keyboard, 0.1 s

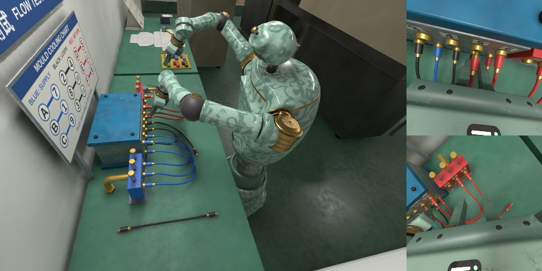R -154 492 973, -45 88 13, 27 -1 96, 33. L -212 658 744, -45 89 -7, -17 0 99, 17. Base. Camera 790, 6 74 67, 100 -9 0

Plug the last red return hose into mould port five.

L> a5 s1 x17
